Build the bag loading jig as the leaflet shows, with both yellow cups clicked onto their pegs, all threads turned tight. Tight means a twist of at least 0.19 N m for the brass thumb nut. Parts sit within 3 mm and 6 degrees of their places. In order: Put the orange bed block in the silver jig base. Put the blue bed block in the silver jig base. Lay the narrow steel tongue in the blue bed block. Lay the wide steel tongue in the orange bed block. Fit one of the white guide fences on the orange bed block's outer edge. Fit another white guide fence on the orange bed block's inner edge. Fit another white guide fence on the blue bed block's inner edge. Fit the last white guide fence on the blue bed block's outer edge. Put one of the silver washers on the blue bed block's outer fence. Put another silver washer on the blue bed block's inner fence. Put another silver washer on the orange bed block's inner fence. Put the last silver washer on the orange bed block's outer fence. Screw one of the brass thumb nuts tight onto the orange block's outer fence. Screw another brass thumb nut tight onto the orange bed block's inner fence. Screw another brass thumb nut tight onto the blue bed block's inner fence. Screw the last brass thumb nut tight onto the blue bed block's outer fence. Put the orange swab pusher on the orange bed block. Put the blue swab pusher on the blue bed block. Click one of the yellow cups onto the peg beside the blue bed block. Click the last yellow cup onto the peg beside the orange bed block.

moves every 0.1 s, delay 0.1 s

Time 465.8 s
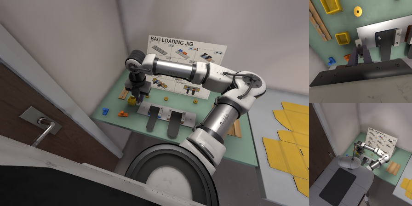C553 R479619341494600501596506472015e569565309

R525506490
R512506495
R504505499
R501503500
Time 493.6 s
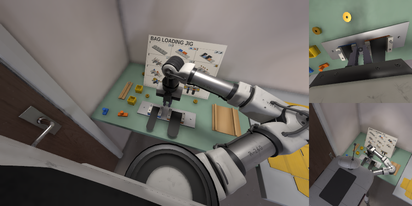C553 R516622334499600500596501471015e587568281

R509506493
R502504498
R501502500
R500501501
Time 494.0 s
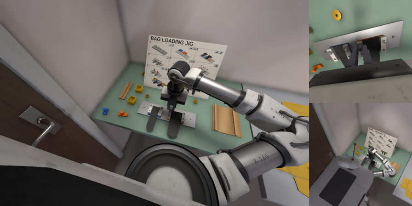C553 R520624331499600499596501471015e590569274

hold
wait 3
R500503500
R499507500
R499508500
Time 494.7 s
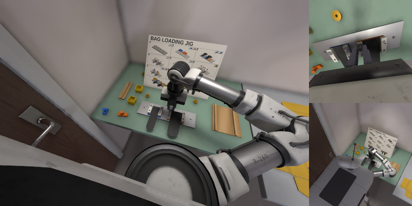C553 R520625332499600499596501471015e590569274

R499506499
R500503500
hold
hold
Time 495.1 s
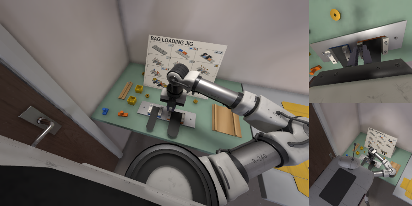C553 R520627331499600499596501471015e590571274

R500500500
hold
R500503500
R500505500
R500504500
R500502500
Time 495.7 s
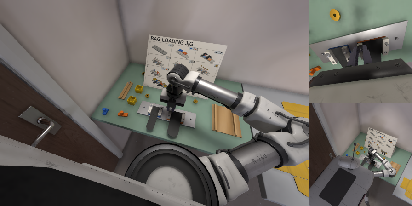C553 R520628331499600499596501471015e590571274

hold
hold
R500501500499500500513
hold
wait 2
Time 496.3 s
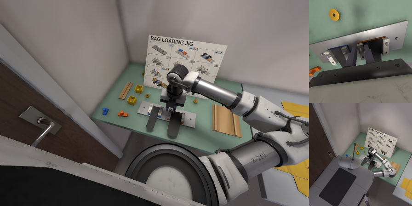C553 R520629331499600498596500471028e590571275

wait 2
R500494500
R499488500
R495486505
R488487511
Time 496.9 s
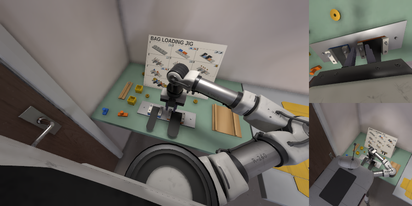C553 R520626331499600498596500471028e590570275

R476491521
R466494530
R458497537
R455499541501499500500
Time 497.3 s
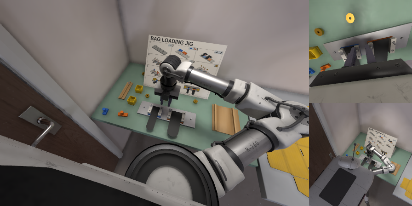C553 R513623337499600498596500471028e584567287

R454499542
R454500541
R454500541e459503544
R454500541500499501500
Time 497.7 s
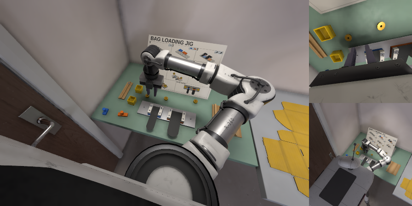C553 R493622356500600498596500471028e569565309

R454500542
R454500542
R454500542
R456500540
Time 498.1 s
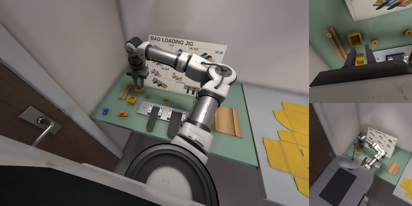C553 R474622373499600498596500472028e550566325

R462501535
R470502528
R482504518501499500500
R491505510
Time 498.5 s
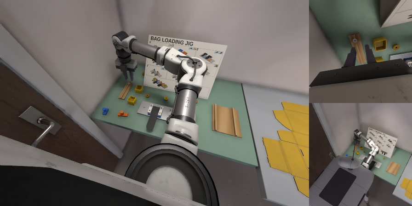C553 R458622387499600498596500472028e530567334

hold
R500502501
hold
hold
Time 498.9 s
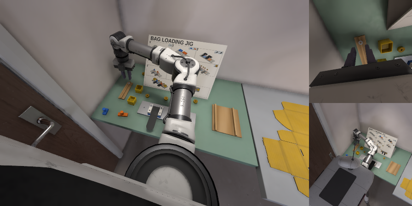C553 R455624389499600498596500473028e527567335

hold
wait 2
R500505500
R500512500
R500520501
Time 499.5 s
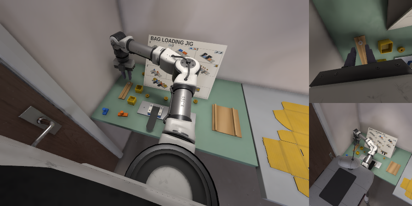C553 R456624389499600499596500473028e527568335

R500525501
R500523500
R500516500
R500508500
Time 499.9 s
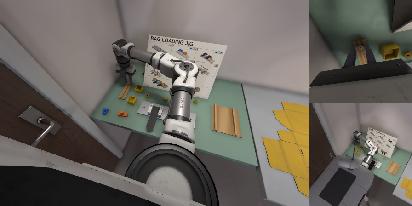C553 R456633389499600498596500473028e527572335

hold
hold
hold
R500500500500500501472
hold
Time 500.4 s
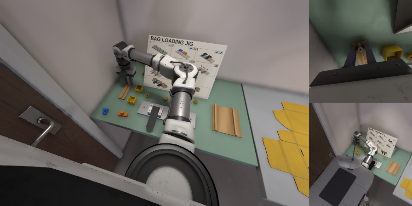C553 R456635389499600499596500473028e527573335

hold
hold
hold
hold
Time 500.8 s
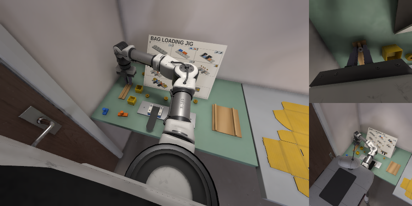C553 R456635389498600499596501473016e528573335

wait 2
R500494500
R500486500
R502476498
R507471495
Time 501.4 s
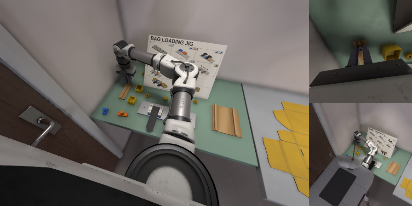C553 R456633389498600499596501473015e528572335

R518473486
R530480477500501499500
R539488470
R544495466
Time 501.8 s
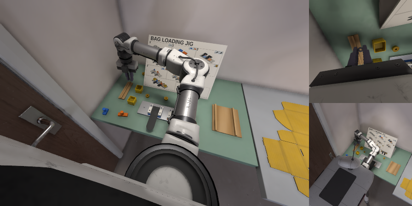C553 R462623384499600499596501473015e536566332

R547499464e552503471
R548501463
R548501463
R548501463
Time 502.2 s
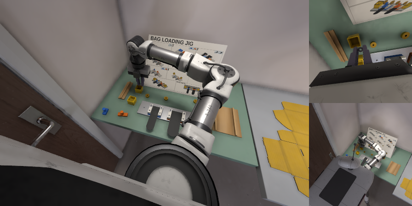C553 R481621370499600500596501472015e556566320

R547501463499501500500
R547501464
R548501464
R548501463
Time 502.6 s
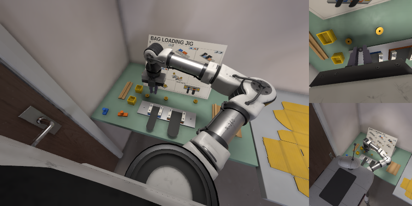C553 R500621355498600499596501471015e574566303

R548500463
R547500463
R546501464499501499500
R545502465
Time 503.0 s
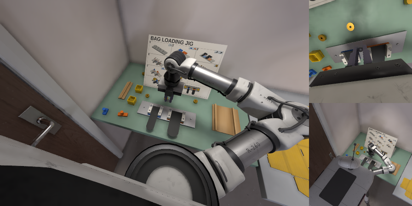C553 R519621340498600499596501471015e587567280

R539503471
R530504477
R518505486
R509506493
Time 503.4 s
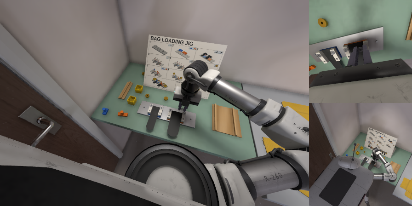C553 R535622328499600499596501471015e593569259

R503505498500500500500
hold
hold
hold
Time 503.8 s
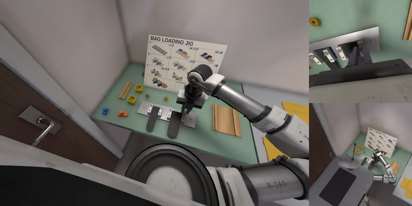C553 R537624326499600499596501470015e593570256

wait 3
R500504501
R500508501
R500508501
R499506500
hold
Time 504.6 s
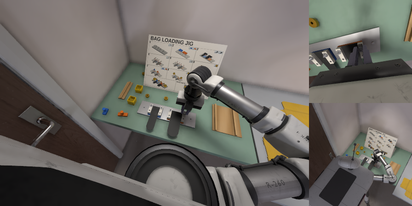C553 R537626326499600499596501470015e593571256

R500503500
hold
hold
R500502500
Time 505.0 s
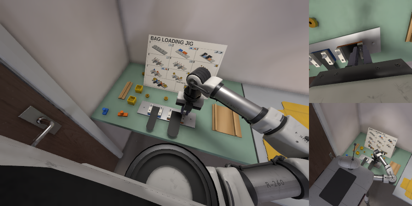C553 R537627326499600499596501470015e593572256

R500505500
hold
hold
R500501500500500500513
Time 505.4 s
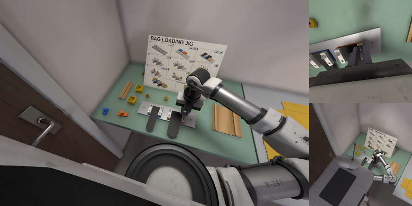C553 R537628326499600499596501470015e593572256

hold
hold
hold
hold
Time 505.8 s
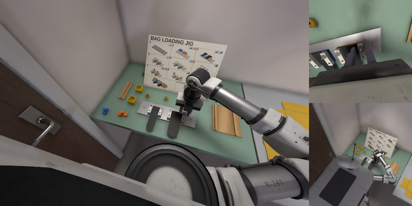C553 R537628326499600499596501470028e593572256

hold
R500494500500500500508e499501502
R500489501
R504486505500502500500
R511486511500504500500
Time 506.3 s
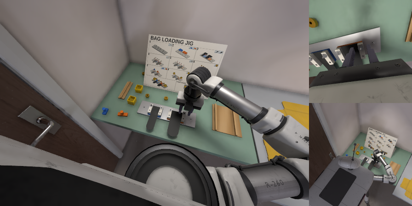C553 R537626326499600499596501470036e593572256

R520490522500508500500
R529494533500512500500
R535497540500515500500
R537499541500515500500
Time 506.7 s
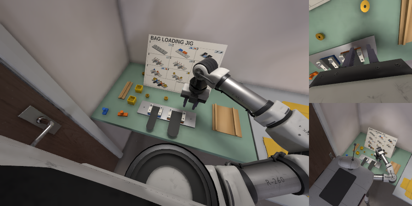C553 R545622335499600499592501460036e593569259

R533501536500513499500
R526502529500511499500
R516503518501507499500
R508504509501503500500
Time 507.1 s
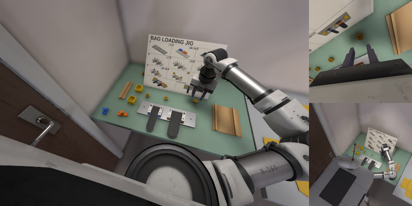C553 R557622348499600498584500445036e592569266

R502504503
hold
R500501500
hold
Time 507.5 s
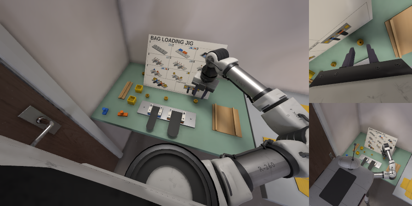C553 R560623352499600499581500442036e591569268

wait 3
R500506500
R500514500
R500524501
R499529501
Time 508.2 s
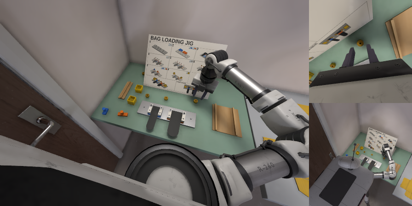C553 R560626352499600499581500442036e591571267

R500527501
R500519500
R500509500
R500503499
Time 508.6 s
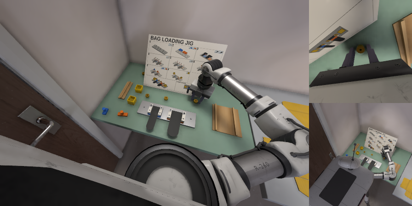C553 R560636352499600499581500442036e591575268

hold
R500500500
R500500500500500500464
hold
hold
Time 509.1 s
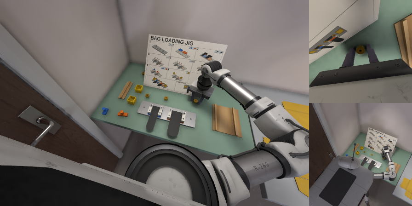C553 R560637352499600499581500442036e592576268

hold
hold
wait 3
R500493501
R500485501
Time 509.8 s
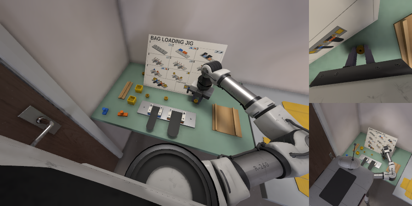C553 R560637352499600499581500442023e592576267

R500473500
R499466499
R497468496
R493476492499501500500e500490498
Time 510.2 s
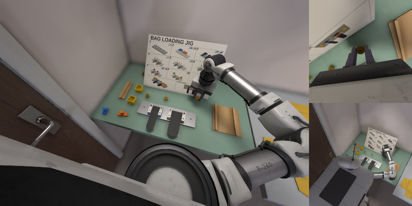C553 R560629352499600499581500442023e591571267

R483485481499503500500e502494490
R473491470500506500500e503498484
R465496460500507500500
R462499457500508500500
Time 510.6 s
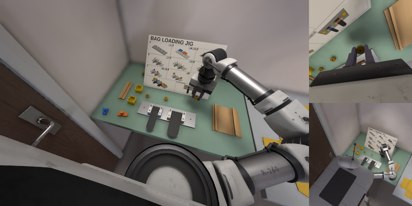C553 R553621344499600499579500438023e592568264

R465503460500507500500
R471505467499506500500
R481506479
R490506490
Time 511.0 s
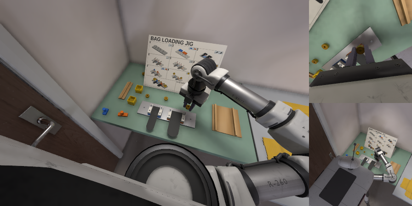C553 R540621329500600499572500431023e593568257

R497505497500501501500
hold
R500501500
hold
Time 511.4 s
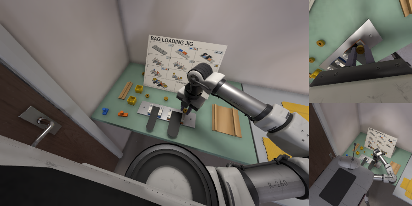C553 R537623326499600499571500430023e593569256

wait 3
R500503500
R500506500
R500507500
R500506500
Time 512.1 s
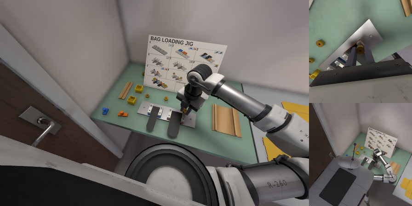C553 R537624326499600499571500430023e593569256

R500506500
R500506500
hold
hold
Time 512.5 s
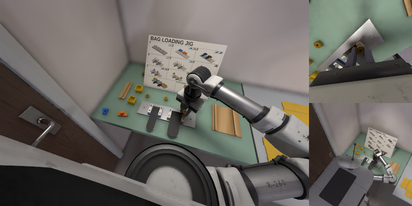C553 R537626326499600499571500430023e593570256

R500503501500522500500
R500503501500545499500
R500503501500558499500
R500503501500559499500
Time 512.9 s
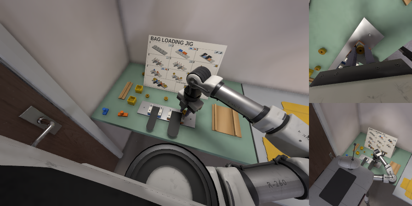C553 R537626326499600499548499412023e593569256

R500503501500559499500
R500503500500559499500e500498500
R500503500500559499500
R500503500500559500500
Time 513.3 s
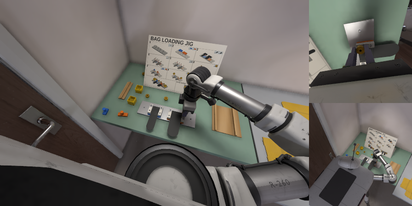C553 R537626326499600499469499405023e593566256

R500503500500560500500
R500503500500560500500
R500503500499559500500
R500503500499559499500
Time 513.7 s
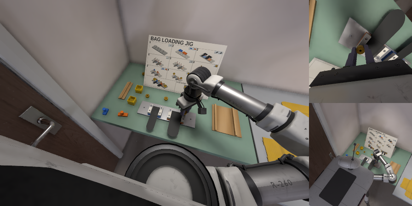C553 R537626326499600499409499459023e593564255

R500503500499559499500
R499503500500559499500
R499503500500559500500
R499503500500559500500e498493501
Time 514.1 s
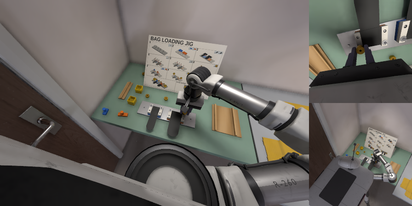C553 R537626326499600499408500538023e592559255

R499503500499559500500
R499503500499559500500
R499503500499559500500
R499503500500559500500e497492502
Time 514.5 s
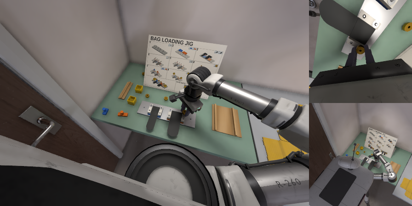C553 R537626326499600499465500594023e591555255

R499503500499559500500
R499503500499556500500
R499503501500537500500
hold
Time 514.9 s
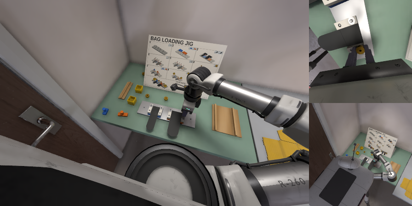C553 R537626326499600499543501590023e590551255

R499503501499503500500
hold
hold
R499503501500500500510
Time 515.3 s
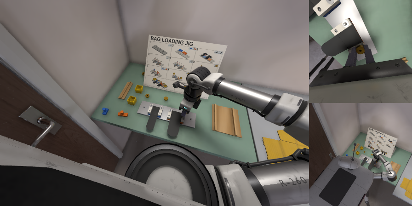C553 R537626326500600499555501584023e590550256

R499503501500500500507
hold
hold
R499501500500496500500
R500500500500476500500
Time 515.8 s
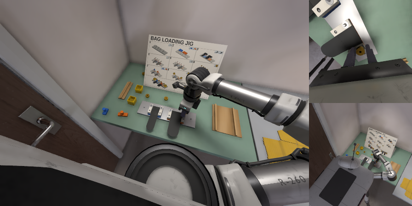C553 R537627326500600499555501584030e590550256

R500500500500453501500
R500500500500440501500e504515499
R500500500500438500500
R500500500500437500500
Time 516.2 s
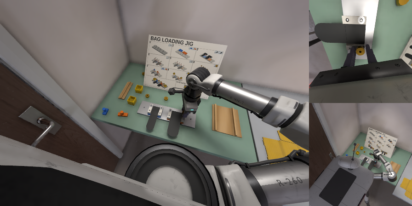C553 R537627326499600499493501600030e591553256

R500500500500437501500
R501500500500437501500
R501500500500437500500e503514499
R500500500501437500500
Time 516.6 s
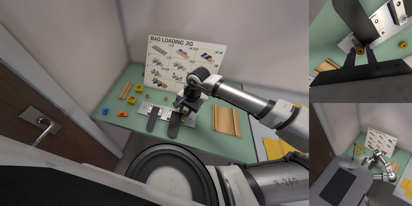C553 R537627326499600498418500558030e592558256

R499500500500437501500
R500500500500437501500
R500500500500437500500
R500500500500437500500
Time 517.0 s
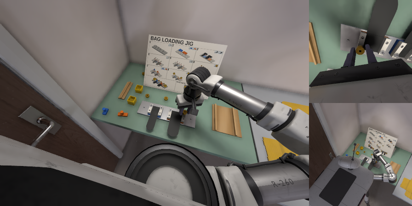C553 R537627326499600499401499484030e593562256

R500500500500437501500
R500500500500437501500
R501500500500437500500
R500500500500437500500e501510501
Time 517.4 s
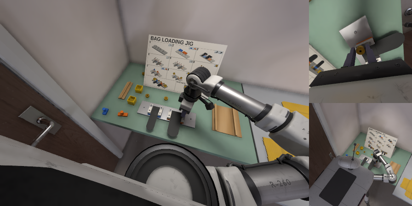C553 R537627326499600499460498408030e593565256

R500500500500437501500
R500501500500437501500
R500500500500437501500
R500500500500437500500
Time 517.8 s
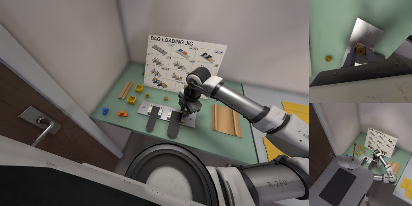C553 R537627326499600499546499411030e593569256

R500500500500437500500
R500500500500437500500
R500500500500437501500e501509499
R500500500500437501500
